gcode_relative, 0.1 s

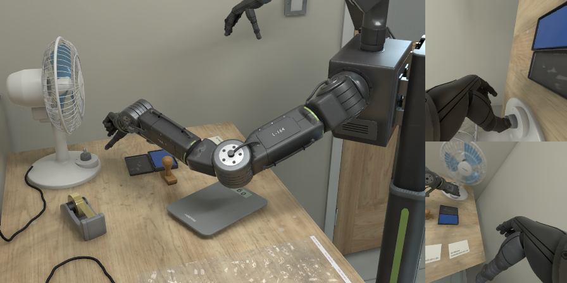R 407 61 366, 0 0 -100, 100 0 0, 81, tips 13 -10 103, 18 89 104, 3 90 105, -11 90 102, -24 88 86. L 691 358 98, 62 22 -75, -50 85 -17, 33, tips 12 -8 104, 12 -71 106, 5 -37 63, -8 -34 55, -18 -33 50. Camera -217 1405 760, 43 -79 -45, -88 -47 -2

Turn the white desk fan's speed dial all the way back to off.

T2 G91 G1 X5.6 Y3.0 Z-2.1 A2.5 B-0.6 C-0.8 S33.4
